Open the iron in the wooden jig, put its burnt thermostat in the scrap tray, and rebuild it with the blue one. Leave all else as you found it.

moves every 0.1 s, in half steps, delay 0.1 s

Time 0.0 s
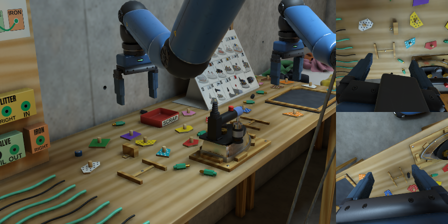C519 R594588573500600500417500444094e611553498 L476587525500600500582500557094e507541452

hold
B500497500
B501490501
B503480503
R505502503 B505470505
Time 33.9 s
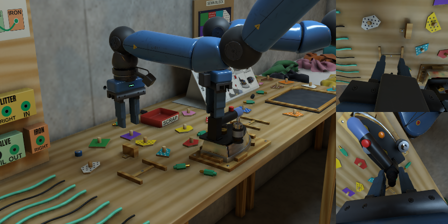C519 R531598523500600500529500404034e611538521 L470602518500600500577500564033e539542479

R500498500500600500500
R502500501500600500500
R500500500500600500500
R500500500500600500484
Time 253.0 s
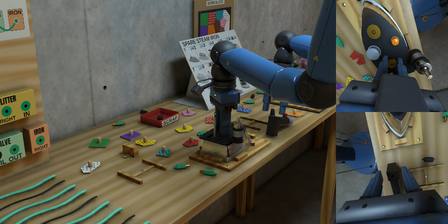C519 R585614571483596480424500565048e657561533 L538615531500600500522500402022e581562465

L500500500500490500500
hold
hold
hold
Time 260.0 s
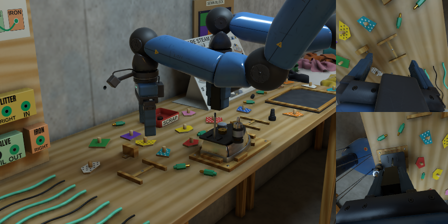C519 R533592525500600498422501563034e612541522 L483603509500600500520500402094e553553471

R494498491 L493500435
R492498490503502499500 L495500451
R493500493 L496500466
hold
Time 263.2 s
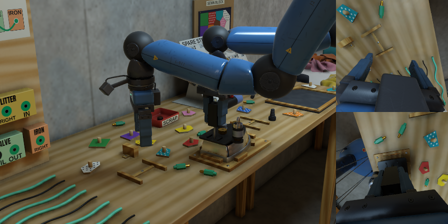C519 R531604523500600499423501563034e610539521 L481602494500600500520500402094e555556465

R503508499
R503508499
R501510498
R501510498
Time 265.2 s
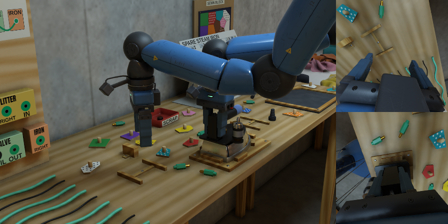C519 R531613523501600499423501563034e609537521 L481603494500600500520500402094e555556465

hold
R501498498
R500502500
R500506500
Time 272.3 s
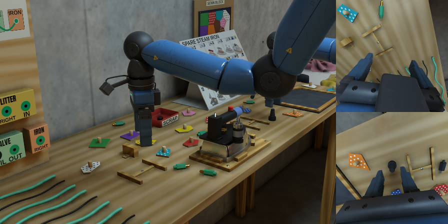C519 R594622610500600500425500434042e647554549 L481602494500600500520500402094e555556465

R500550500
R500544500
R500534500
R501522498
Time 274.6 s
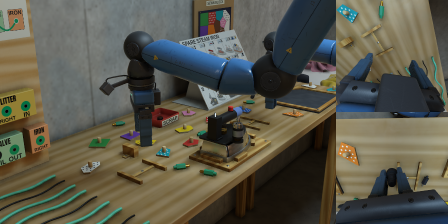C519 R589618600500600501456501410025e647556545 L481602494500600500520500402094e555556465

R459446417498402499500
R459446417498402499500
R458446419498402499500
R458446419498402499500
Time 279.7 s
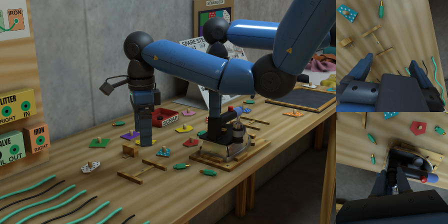C519 R531598524500600500524500597025e610539521 L481602494500600500520500402094e555556465

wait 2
R501500503500544500500
R501500503500586500500
R501500503500600500500
R501500503500604500500
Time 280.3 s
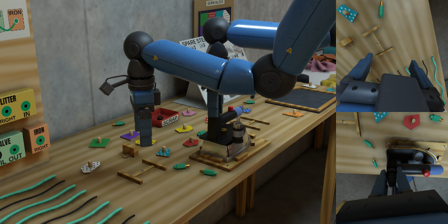C519 R531598523500600500553500585025e610539521 L481602494500600500520500402094e555556465

R501500503500604500500
R502500501502602501500
R502500501502604501500
R501500503500604500500
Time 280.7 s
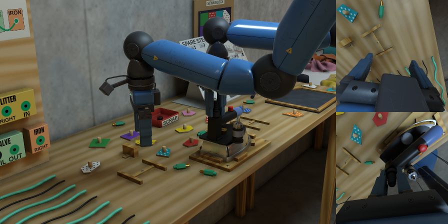C519 R531598523500600500597500523025e611539521 L481602494500600500520500402094e555556465

R501500503500602500500
R501500503500602500500
R502500501500604500500
R503500502500604500500
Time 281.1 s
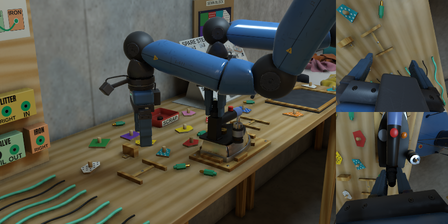C519 R531598523500600500585500448025e611539521 L481602494500600500520500402094e555556465

R503500502500602500500
R503500502501602498500
R503500502501604498500
R503500502500604500500
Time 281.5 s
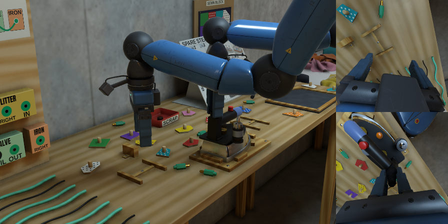C519 R530598524500600500523500403025e611539521 L481603494500600500520500402094e555556465

R503500502500602500500
R503500502501602498500
R502500501500602500500
R502500501500604500500
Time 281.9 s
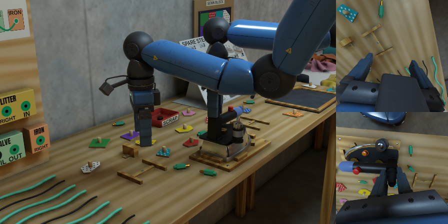C519 R530598524500600500448500415025e611539521 L481603494500600500520500402094e555556465

R502500501501604498500
R502500501500602500500
R502500501500602500500
R502500501500604500500
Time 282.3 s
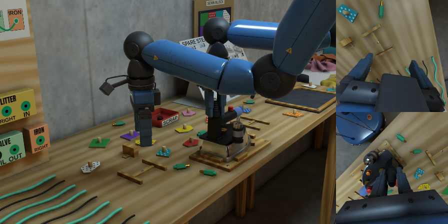C519 R531598524500600500403500476025e611539521 L481602494500600500520500402094e555556465

R502500501500604500500
R502500501500602500500
R502500501500602500500
R502500501500604500500
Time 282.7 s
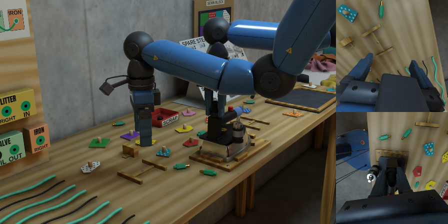C519 R531598524500600500414500551025e611539521 L481602494500600500520500402094e555556465

R502500501500604500500
R502500501500594500510
R502500501500558500508
R502500501500522500500
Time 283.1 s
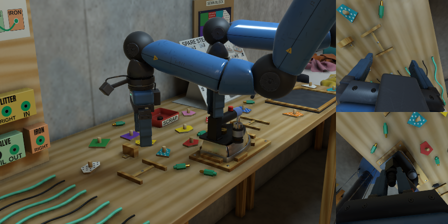C519 R531598524500600500473500596025e611539521 L481602494500600500520500402094e555556465

hold
hold
hold
hold
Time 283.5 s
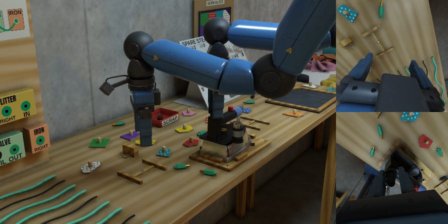C519 R531598524500600500483500599033e611539521 L481602494500600500520500402094e555556465

hold
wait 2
R500500500500456500500
R500500500500412500500
R500498500500398500500
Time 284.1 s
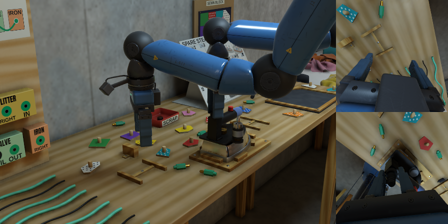C519 R531598524500600500470500595033e611539521 L481602494500600500520500402094e555556465

R500498500500398500500
R500500500500398500500
R500500500500398500500
R500500500500398500500
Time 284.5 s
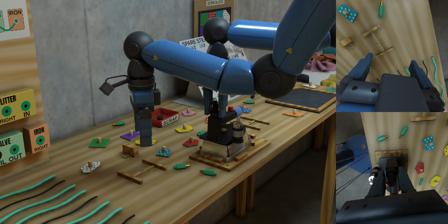C519 R531598524500600500412500547033e611539521 L481602494500600500520500402094e555556465

R501500498500398500500
R503498499500398500500
R502498501500396500500
R500500500500398500500
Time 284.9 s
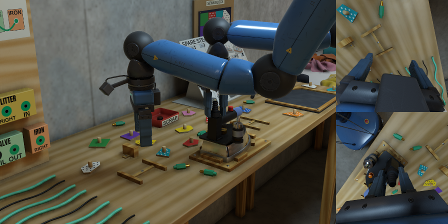C519 R531598524500600500404500471033e611539521 L481602494500600500520500402094e555556465

R500500500500398500500
R500498500500396500500
R500498500500398500500
R500500500500398500500
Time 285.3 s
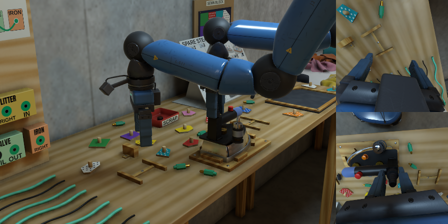C519 R531598524500600500453500412033e611539521 L481602494500600500520500402094e555556465

R500500500500398500500
R500500500500398500500
R501500498500396500500
R501498498500396500500
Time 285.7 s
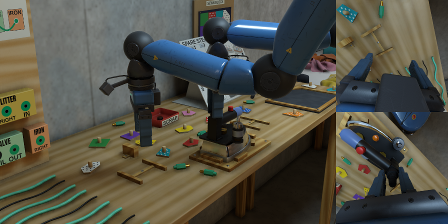C519 R531598524500600500528500404033e611539521 L481602494500600500520500402094e555556465

R500498500500398500500
R500500500500398500500
R502500501500398500500
R502500501500398500500
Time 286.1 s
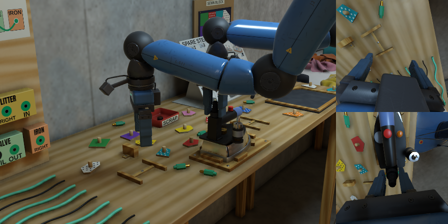C519 R531598524500600500588500452033e610539521 L481602494500600500520500402094e555556465

R500500500500398500500
R501500498500396500500
R501498498500396500500
R500498500500398500500
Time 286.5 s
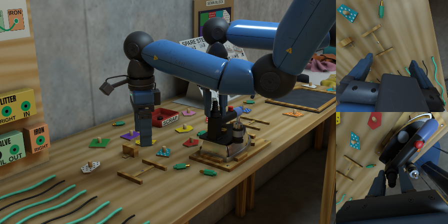C519 R531598524501600500596500528033e610539521 L481602494500600500520500402094e555556465

R500500500499398502485
R502500501499398502500
R502500501500412500500
R500498500500486500500
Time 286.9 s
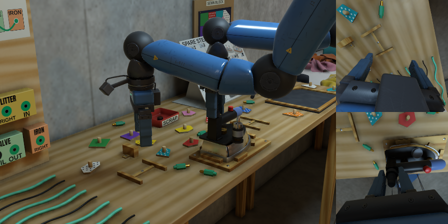C519 R531598524500600500549500587033e611539521 L481602494500600500520500402094e555556465

R502500501500568500500
R502500501500604500500
R502500501500610500492
R502500501501610498500
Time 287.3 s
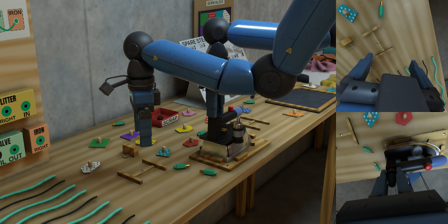C519 R531598524500600500571500570024e611539521 L481602494500600500520500402094e555556465

R502500501501610498500
R502500501500610500500
R502500501500610500500
R502500501501610498500
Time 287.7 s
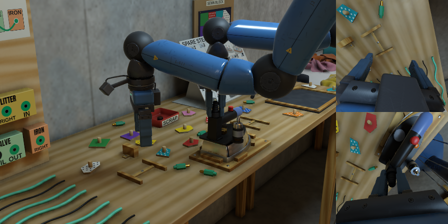C519 R531598524500600500600500494024e611539521 L481602494500600500520500402094e555556465

R502500501501610498500
R502500501500610500500
R502500501500610500500
R502500501501610498500
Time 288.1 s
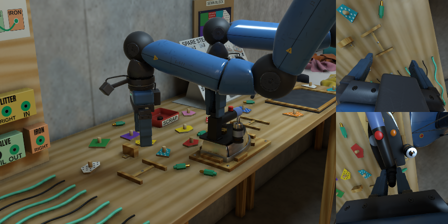C519 R531598524500600500563500422024e611539521 L481602494500600500520500402094e555556465

R502500501500610500500
R502500501500610500500
R502500501500612500500
R502500501500612500500
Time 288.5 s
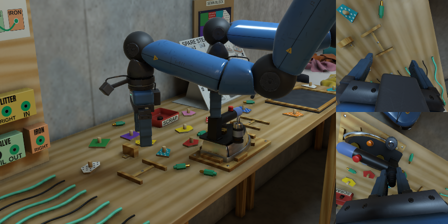C519 R531598524500600500484500401024e611539521 L481602494500600500520500402094e555556465

R502500501500610500500
R502500501500610500500
R502500501500610500500
R502500501500610500500
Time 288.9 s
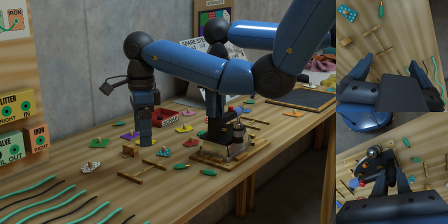C519 R531598523500600500416500446024e611539521 L481603494500600500520500402094e555556465

R502500501500610500500
R502500501500610500500
R502500501500610500500
R502500501500610500500
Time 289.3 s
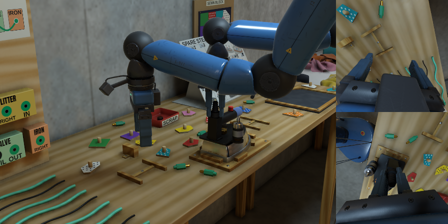C519 R531598523500600500404500527024e611539521 L481603494500600500520500402094e555556465

R502500501500610500500
R502500501500610500500
R502500501500602500510
R502500501500564500500
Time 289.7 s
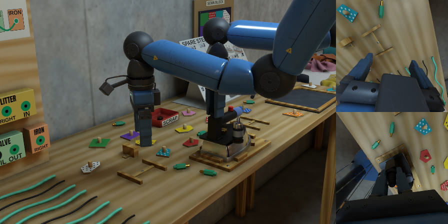C519 R531598524500600500455500589024e611539521 L481603494500600500520500402094e555556465

R502500501500522500500
R502498501500504500500
hold
hold
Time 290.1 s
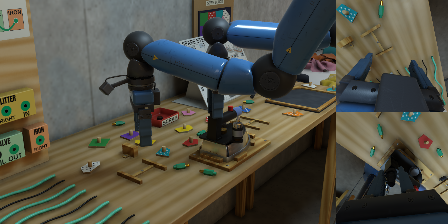C519 R531598524500600500482500598034e611539521 L481602494500600500520500402094e555556465

R500500500
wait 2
R501500498500454500500
R501500498500406500500
R500500500500390500500
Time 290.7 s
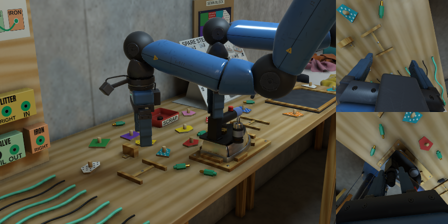C519 R531598524500600500469500595034e611539521 L481602494500600500520500402094e555556465

R500498500500390500500
R500498500500390500500
R500500500500390500500
R500500500500390500500
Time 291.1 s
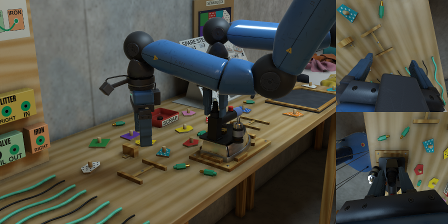C519 R531598524500600500409500540034e611539521 L481602494500600500520500402094e555556465

R500498500500390500500
R501498498500390500500
R503500499500390500500
R502500501500390500500
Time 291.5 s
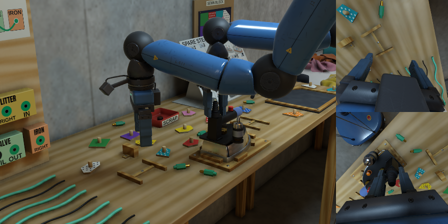C519 R531598524500600500409500459034e611539521 L481602494500600500520500402094e555556465

R500500500500390500500
R500498500500390500500
R500498500500390500500
R500500500500390500500
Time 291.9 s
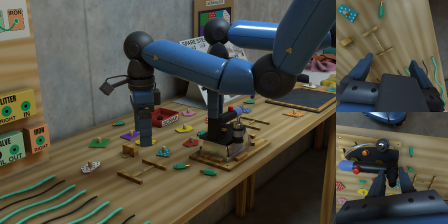C519 R531598524500600500469500405034e611539521 L481602494500600500520500402094e555556465

R500500500500390500500
R500500500500390500500
R500498500500390500500
R500498500500390500500
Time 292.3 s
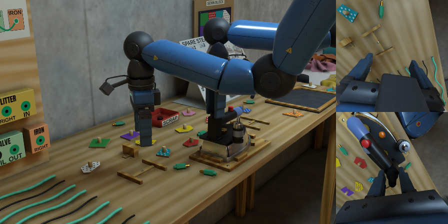C519 R531598524500600500550500414034e611539521 L481602494500600500520500402094e555556465

R500500500500390500500
R501500498500390500500
R501500498500390500500
R502500501500390500500
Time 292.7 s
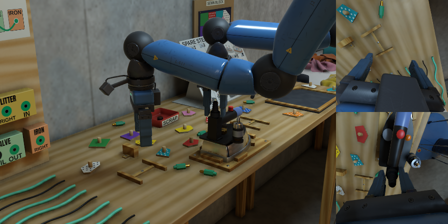C519 R531598524500600500598500479034e611539521 L481602494500600500520500402094e555556465

R502500501500390500500
R500500500500390500500
R501500498500390500484
R500498500499390502500
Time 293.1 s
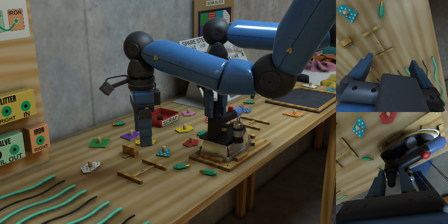C519 R531599524501600500581500559034e610539521 L481602494500600500520500402094e555556465

R500498500499406502500
R500500500500484500500
R502500501501564498500
R502500501500602500500
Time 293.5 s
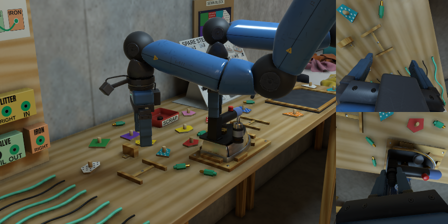C519 R531598524500600500540500592025e610539521 L481602494500600500520500402094e555556465

R502500501502610501491
R502500501503610499500
R502500501501610498500
R502500501500612500500
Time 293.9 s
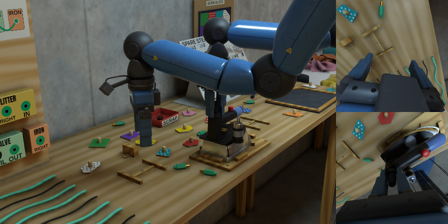C519 R531598524500600500593500536025e611539521 L481602494500600500520500402094e555556465

R502500501500612500500
R502500501500610500500
R502500501500610500500
R500500500500610500500
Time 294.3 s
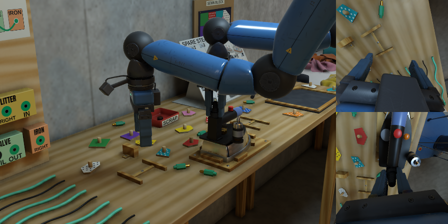C519 R531598524500600500589500454025e611539521 L481603494500600500520500402094e555556465

R500500500500610500500
R500500500500610500500
R502500501500610500500
R502500501500610500500
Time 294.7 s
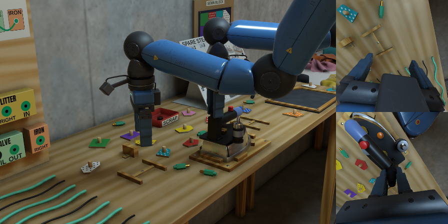C519 R531598524500600500525500403025e611539521 L481602494500600500520500402094e555556465

R502500501500610500500
R502500501500610500500
R502500501500610500500
R502500501500612500500
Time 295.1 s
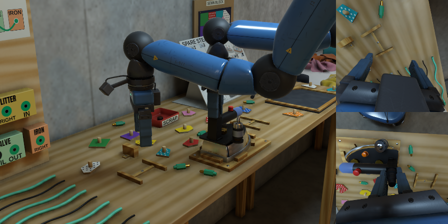C519 R531598524500600500445500416025e611539521 L481602494500600500520500402094e555556465

R502500501500610500500
R502500501500610500500
R502500501500610500500
R502500501500610500500
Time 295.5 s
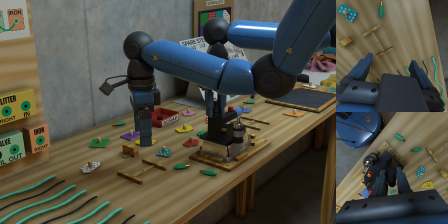C519 R531598523500600500401500485025e611539521 L481603494500600500520500402094e555556465

R502500501500610500500
R502500501500610500500
R502500501500612500500
R502500501500612500500
